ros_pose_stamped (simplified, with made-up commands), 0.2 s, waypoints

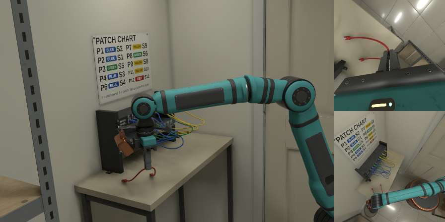R 602 519 126, 0 0 -100, -83 56 0, 5. Camera -175 1374 599, 60 -76 -23, -79 -61 -6
pose: {position: {x: 0.6021, y: 0.5190, z: 0.1263}, orientation: {x: 0.471, y: -0.882, z: 0.002, w: 0.000}}
gripper: {position: 0.0047}

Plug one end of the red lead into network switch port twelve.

pose: {position: {x: 0.5787, y: 0.5339, z: 0.0667}, orientation: {x: 0.471, y: -0.882, z: 0.000, w: 0.000}}
gripper: {position: 0.0062}
